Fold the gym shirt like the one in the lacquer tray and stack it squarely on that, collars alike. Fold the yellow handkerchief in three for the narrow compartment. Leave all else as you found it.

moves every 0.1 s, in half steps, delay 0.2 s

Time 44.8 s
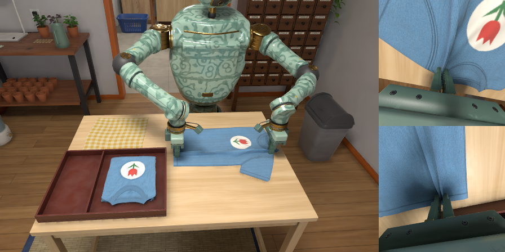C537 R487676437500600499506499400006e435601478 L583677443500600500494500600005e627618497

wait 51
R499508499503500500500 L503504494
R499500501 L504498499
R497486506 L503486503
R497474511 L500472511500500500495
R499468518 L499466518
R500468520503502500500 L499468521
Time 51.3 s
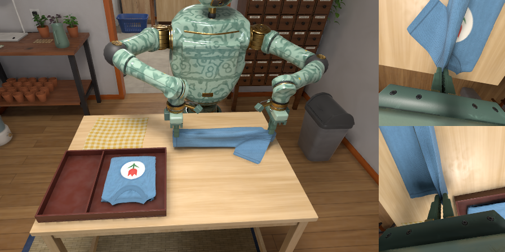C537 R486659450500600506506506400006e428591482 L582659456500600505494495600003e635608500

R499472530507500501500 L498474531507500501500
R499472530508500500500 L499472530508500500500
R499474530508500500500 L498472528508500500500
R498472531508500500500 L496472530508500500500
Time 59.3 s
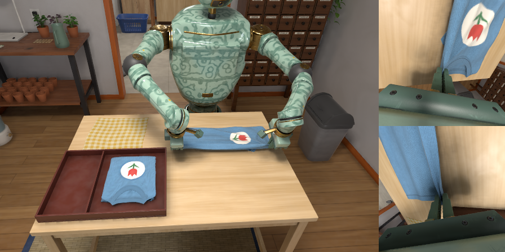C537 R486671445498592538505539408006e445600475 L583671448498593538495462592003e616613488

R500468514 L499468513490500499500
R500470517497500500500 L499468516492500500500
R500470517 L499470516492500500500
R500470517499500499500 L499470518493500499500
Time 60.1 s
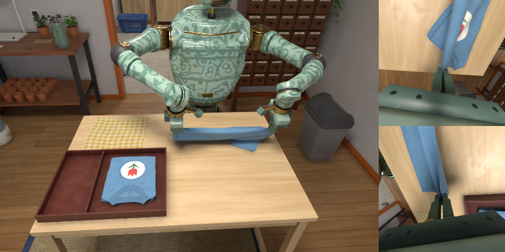C537 R486657453498595532506532405006e434591479 L582656456499597525494475597003e629604495

R499474521497500500500 L499474524494500500500
R499476524 L499474524494500500500
R499478524497500500500 L498476523494500500500
R499480521 L498478523494500500500
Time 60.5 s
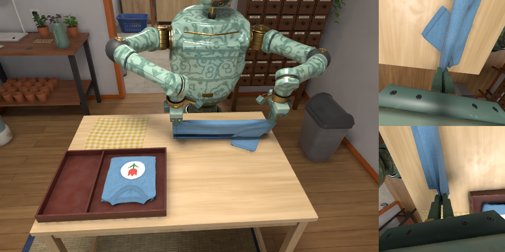C537 R486650459498595530506530405006e430587481 L582650462499598519494481598003e635601499

R499486516 L498484517496500499500
R500492511500500500500 L497490511
R500498503 L499498504
hold
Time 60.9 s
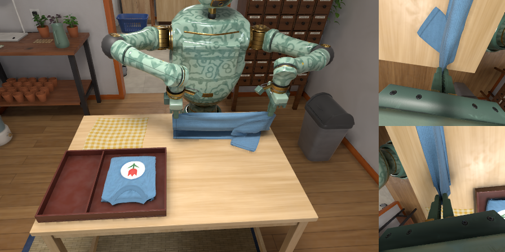C537 R485646464498596528506528404006e426584483 L582645467499599515494485599003e638597502

hold
hold
hold
R501498501 L500498500497500500500
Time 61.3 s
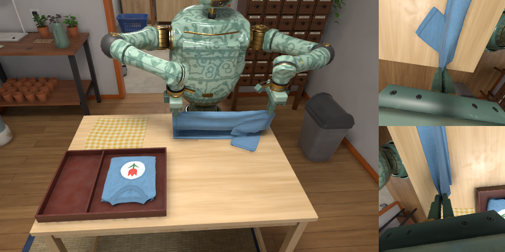C537 R485645465498596528506528404006e426584483 L581644468499599515494485599003e638597502

R500494506499500499500 L500494506494500500500
R500490511 L499488513494500500500
R499486516497498500500 L498484517494500500500
R499484518497500500500 L499484521492500500500
R500486520 L499484524492500500500
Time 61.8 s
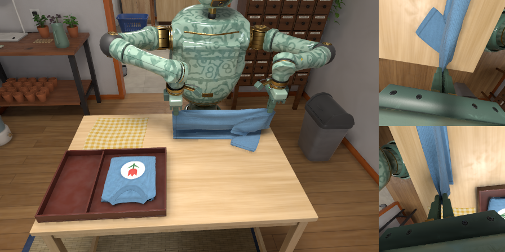C537 R485644467498596527506527404006e425583484 L581642470499599512494488599003e640596503

R500488523499500499500 L498484526492500500500
R499488524 L498486526492500500500
R499488524497500500500 L498490526493500499500
R499490524497500500500 L498490526493500499500
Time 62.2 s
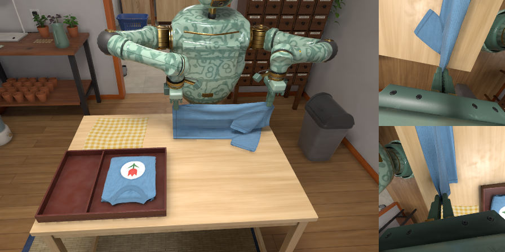C537 R485640472498597525506525403006e422582486 L581638476499600506494494600003e643593507

R499492524497500500500 L498492528493500499500
R498494526 L498492528493500499500
R500496525499500499500 L498494528494500500500
R499496524499500499500 L498496526494500500500
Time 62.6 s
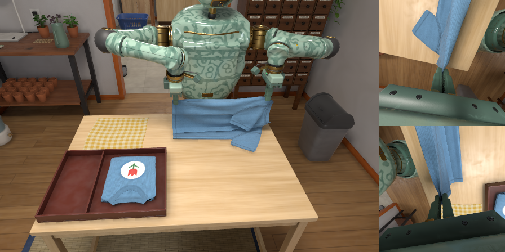C537 R485637477499597523506523403006e419581489 L581636482500600499494501600003e646591510

R499498518 L498498520
R500500511499500501500 L499500513497500500500
R500502503 L499502504
hold
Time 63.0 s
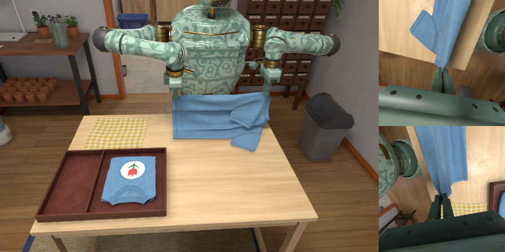C537 R484636483499598521506521402006e417581490 L580634488500600495494505600003e648590513

R500502497
hold
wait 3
R501504493501500499500 L500504492
R503506489503500500500 L501506487501500501500
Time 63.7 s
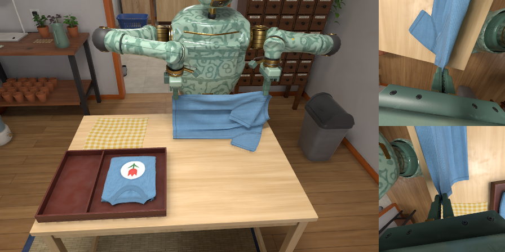C537 R484636484498598521506521402006e416580490 L580634489500600495494505600003e648590513

R502510483506500500500 L501508482503500500500
R501512479507500501500 L502508474504500501500
R500514477506500500500 L501508470504500501500
R501514476506500500500 L501508473503500500500
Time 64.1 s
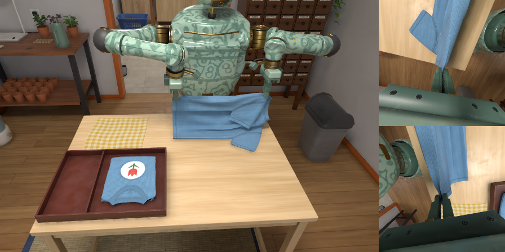C537 R485637482499597523506523403006e417581490 L580635487500600496494504600003e647590513

R502512480506500500500 L501508479503500500500
R503508486 L500506483503500500500
hold
L500502494
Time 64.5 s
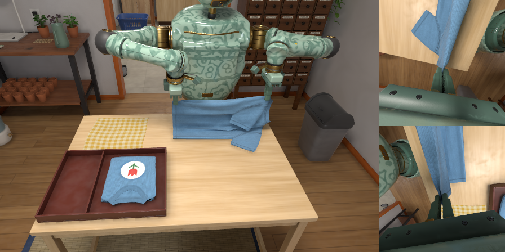C537 R485639478498596527506527404006e419582488 L581636482500600499494501600003e646591511

hold
hold
hold
hold
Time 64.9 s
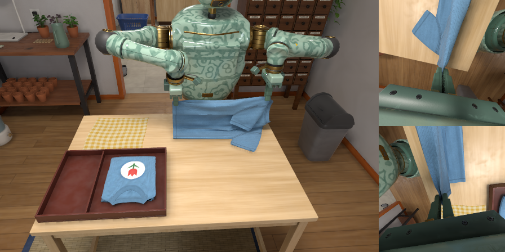C537 R485639478498596527506527404006e420582488 L581636482500600500494500600003e646591510

R500502497503500500500
hold
hold
hold
hold
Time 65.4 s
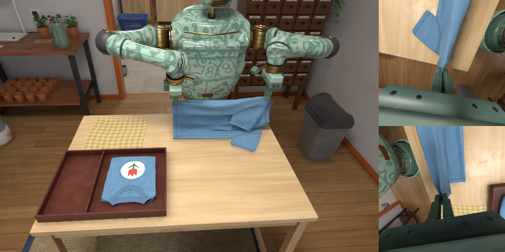C537 R485639478499596528506528404006e420582488 L581636482500600500494500600003e646592510

R501508490 L501504490497500500500
R501512482503500500500 L501506482
R502520474506500500500 L502510469494500500500
R502526469507500501500 L503516462491502497500
R502532469507500501500 L503518459490500499500
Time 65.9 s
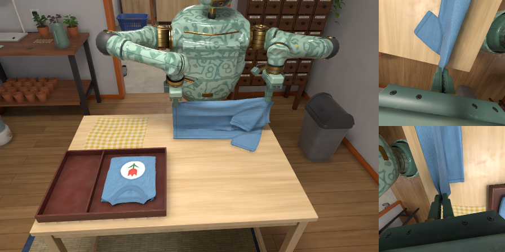C537 R485641476499596529506529405006e421583487 L581636479500600498494502600003e645592510

R504532470508500500500 L503518459492500500500e501516501
R502526477507500501500 L502516466494500500500e503512503
R501520482504500501500 L501514476
R501512490 L501508487
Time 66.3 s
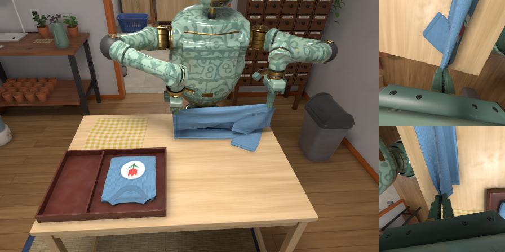C537 R485647470498594535506535407006e425586484 L581640472500600493494507600003e644596508

L500506494
hold
hold
hold
hold
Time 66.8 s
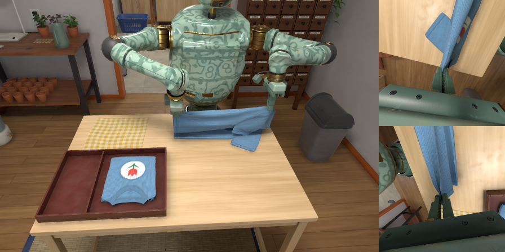C537 R485648469498593536506536407006e426587483 L581641470500600492494508599003e643597507

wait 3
R501504493503500500500 L501508493503500500500
R500506489 L501514490507500501500
R500510483506500500500 L501522487513500501500
R500514480506500500500 L500526486516500501500
R501518479506500500500 L501530484518500501500
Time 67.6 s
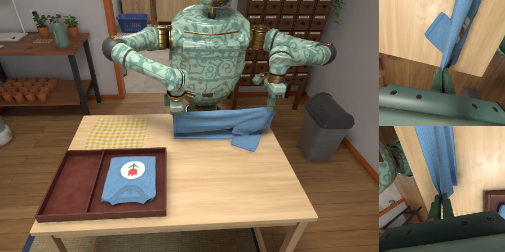C537 R485648468498593537506537407006e427587482 L582642469500600494494506600003e643598507

R500520480506500500500 L501534484518500501500
R500522483 L501536487518500501500
R501526484503500500500 L500536489518500501500
R503530486504500501500 L501536490518500501500
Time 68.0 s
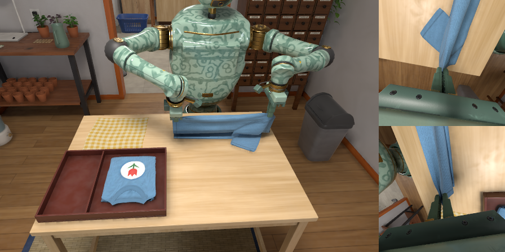C537 R485651465498591541506541409006e430589481 L582648467499600507494493600003e640600503

R501536487504500501500 L501538490518500501500
R501536487503500500500 L501538490518500501500
R501534487 L498536490516500501500
R501532484 L500532486514500500500
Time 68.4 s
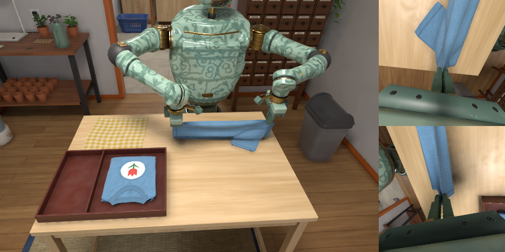C537 R486657462497590543505543410006e433592479 L582655465499598521494479598003e636603500

R501528482501500501500 L501530484514500500500
R501526476 L501530479513500501500
R501522473 L502528474513500501500
R502522469 L502526469510500501500
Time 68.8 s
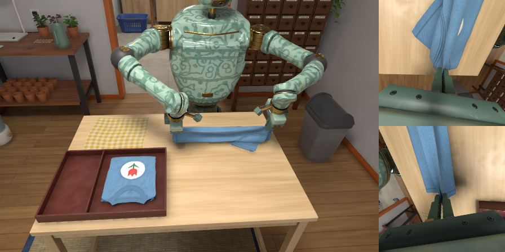C537 R486663460498590544505544410006e435595478 L582661463498595532494468595003e631607496

R501520467 L502524469508500500500
R502520466 L502524469
R502520466 L502524466
R502522466499500499500 L504524465500500500500
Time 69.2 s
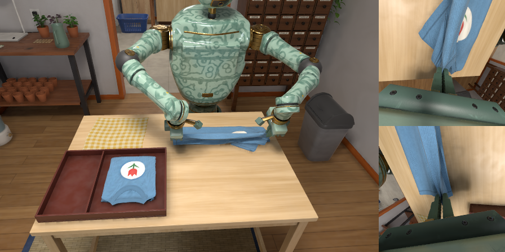C537 R486667455497590544505544411006e440598476 L582666458498592539495460592003e625609493

R501522465497500500500 L504522465
R501520465496500501500 L501520465
R502518466496500501500 L501518465
R502516472497500500500 L501516470
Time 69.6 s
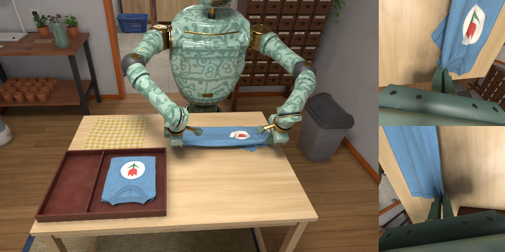C537 R486671448498590543505543410006e445600475 L583670452497591540495460591003e618612490

R502512477 L502512477
R501508484499500499500 L501508484
L501506490
R500504494
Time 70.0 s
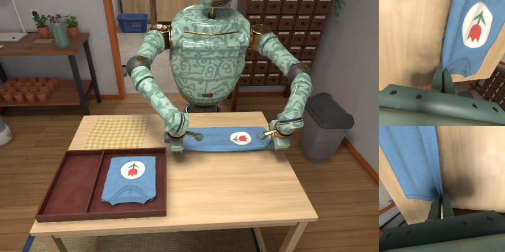C537 R487673444498591541505542409006e450602474 L583673447497592540495460591003e613613488

hold
hold
R500504492499500501505 L498504493500500500510
R500504492497500503524 L500504492500500500526
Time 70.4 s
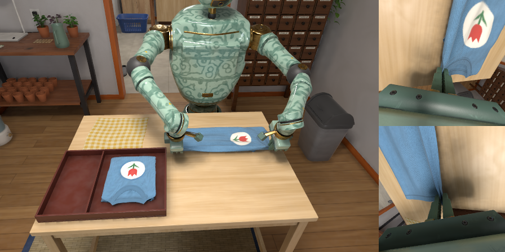C537 R487673443498591541506541409006e449602474 L583673447498592540495460592003e612614487

R501502487493500502500 L500502486494500500500
R501496482486498500511 L501498482487500499511
R501486479476498499500 L501488479477500498500
R504476479470500499506 L501476479469498498506
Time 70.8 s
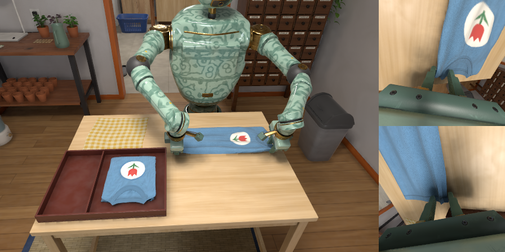C537 R487673442497592538505538408030e449602474 L583673446498592538495462592029e613613487

R507466484474506498500 L497466486469494498500
R507462493483510500500 L494462494474490498503
R510460496489516503500 L489460503482484496500
R514460500492520503500 L487460510487480496500
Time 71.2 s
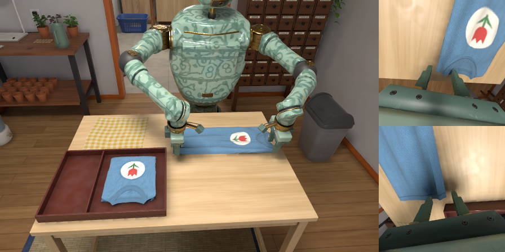C537 R487668440498598521505521402047e441597476 L583668443499598520492480598046e621611491

R514466500496518501500 L489466512491482497500
R510474498499514501503 L490476510496486499500
R506488497 L494490503
L499500499
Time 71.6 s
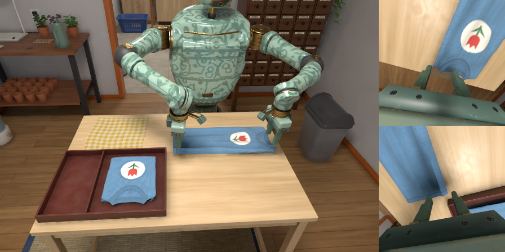C537 R489659440499599514492513401047e439592477 L580659446500600508480492598049e627606494

R501504496
hold
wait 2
R506504494501506501500 L496502501499494499500
R511504494501512501500 L492502509497488500500
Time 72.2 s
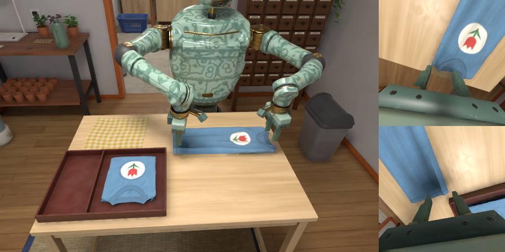C537 R490657440499599514489513402050e439591477 L580657447500600508477492597049e628605494

R518504495500518503500 L486504517496480499500
R523504494500524503500 L482504524496474499500
R527504492500528503500 L478504529496472499500
R530504495500530503500 L477504530494470500500
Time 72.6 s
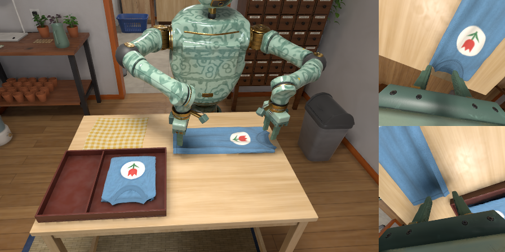C537 R492657440499599514481514403050e441591476 L578657450500600506469494595049e629604495

R531506494499530504500 L474504530494470500500
R532506495499530504500 L474504527494470500500
R532506495501530504500 L472506526496470499500
R531506497501530504500 L471506525494468500503
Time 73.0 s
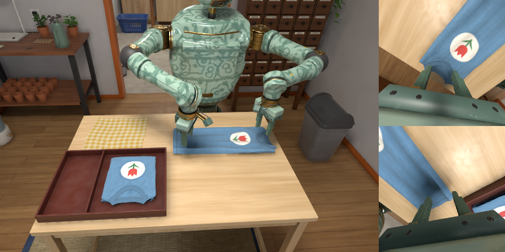C537 R498657440499599514461513409050e445592475 L573657457499600501449499586049e632602496

R531506497499530504500 L471506525494470500500
R532506498499530504500 L469504523496470501500
R534506497500530503500 L469504520496472501500
R534506497500530503500 L468506519496472501500
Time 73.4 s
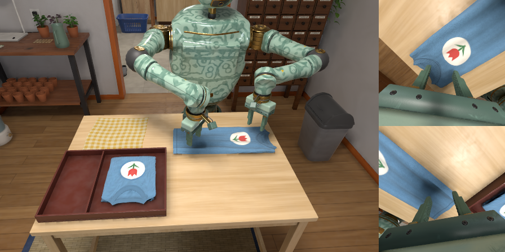C537 R505658440499599514441511420050e450594474 L567658463500600497431502572052e631601496

R534506497499530504500 L466506518496472501500
R535508498500532506500 L465508516497470503500
R537510499501532504500 L464508515497470503500
R537510499500530503500 L464510515496472501500e481490488
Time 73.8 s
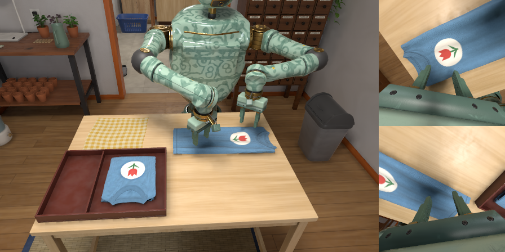C537 R511658440499599514424509435050e456595473 L561658468501600493417504556052e628599494

R538510501499530504500 L461510515494472503500
R537512502499530504500 L459510514496472504500
R538514503500530503500 L458512512496472504500
R538514503500530503500 L456514511497474503500
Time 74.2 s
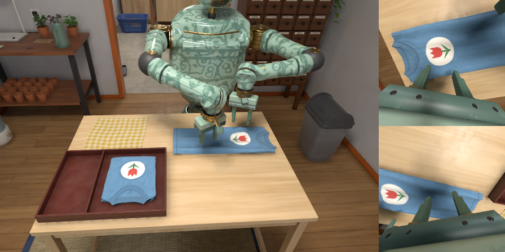C537 R519660441499599514411506454050e462597473 L553660472501600490407504537052e623599491

R541514503500530506500 L455514509497474503500
R541514503500530506500 L456514508496472504500
R540514505500528503500 L458514506496474504500
R537514505500528503500 L458512506499476504500
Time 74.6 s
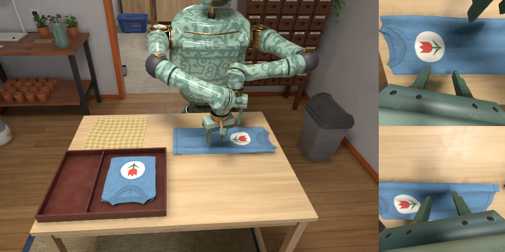C537 R527662443499599514403503475050e469599473 L544662475501599488402503517052e615598487

R530514504500522503500 L465512502499482504500
R521510501500514503500 L477510500499488501500
R513506498500506500500 L487506499499494501500
hold
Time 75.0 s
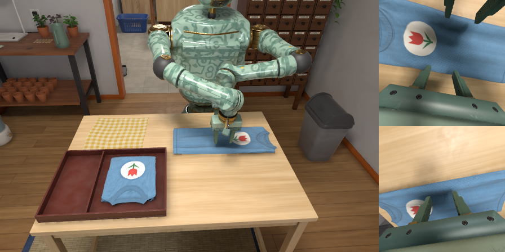C537 R534664445500599514400500495050e475601474 L536664477500599486400500500052e607598484

hold
hold
R503510494 L500510497
R503518494 L500516497
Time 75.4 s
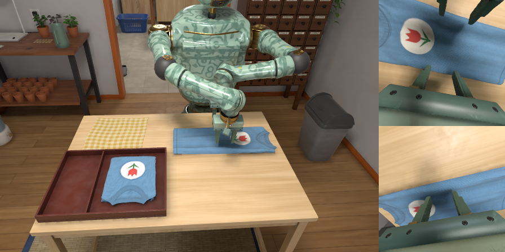C537 R535664445500599514400500498050e476602474 L534664477500599486400500497052e606598483

R503528494 L499526499
R504534493 L499534499501500499500
R506536494499500501500 L499538499
R506536494 L499536499
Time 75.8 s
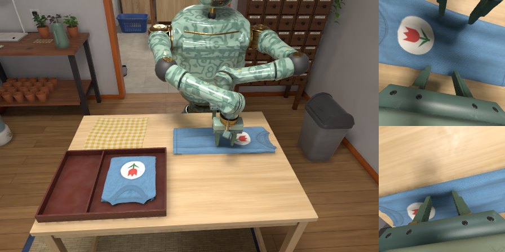C537 R535668445500599514400500497050e477604474 L534668477500599486400500497052e606600483

R504530496 L499528499
R504522496 L500522497500500500497
R503514494
hold
